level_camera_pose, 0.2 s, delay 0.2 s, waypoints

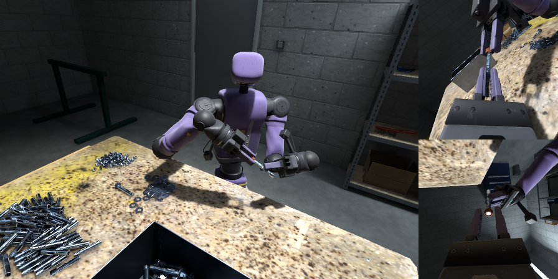R 138 368 587, 80 57 -18, 24 -3 97, 23. L 187 396 585, -92 -10 -39, -35 68 64, 8. Camera 560, 2 47 88, 100 -4 0
R535592397580557482524497597023 L547599396408490461465568564008

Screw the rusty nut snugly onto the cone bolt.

R535592397580557482470564571023 L547599396408490461465568565000
